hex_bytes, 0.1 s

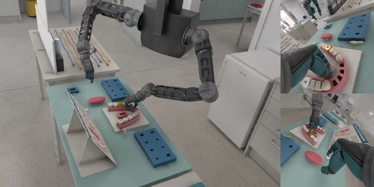R -253 910 1500, 0 100 0, 43 0 -90, 29, tips 15 16 124, 15 77 126, 7 44 74, -10 40 66. L 33 1025 1354, 2 100 8, 98 -1 -22, 4, tips 15 -33 124, 16 -60 126, 6 -43 74, -10 -40 66. Base. Camera 1082, 5 55 83, 100 -9 0

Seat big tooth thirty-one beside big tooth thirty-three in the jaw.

800800800800800800B3680080080080080080080080080080080080080580980380980D805F68800800800800800800800800800800800800800800800
